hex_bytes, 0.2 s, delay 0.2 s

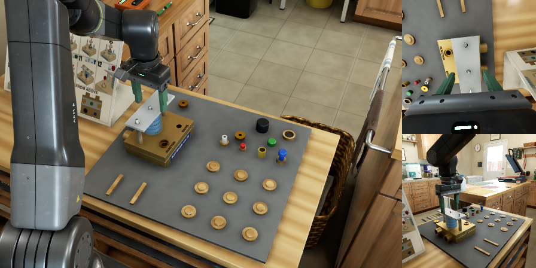R -137 703 823, 0 100 0, -88 0 48, 68. Base. Camera 1677, 0 71 71, 100 1 0

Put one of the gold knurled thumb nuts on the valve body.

602833800802807991626800800800
